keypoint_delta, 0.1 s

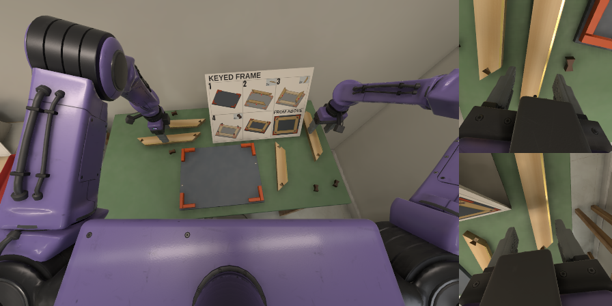R 389 621 415, 0 100 0, 100 0 5, 62. L -285 639 408, 0 100 0, 11 0 -99, 62. Base. Head 0 64. Camera 707, 0 90 44, 100 0 0

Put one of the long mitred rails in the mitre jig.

R507519501502500501502499501 L499500500502500500501500500 B500500500
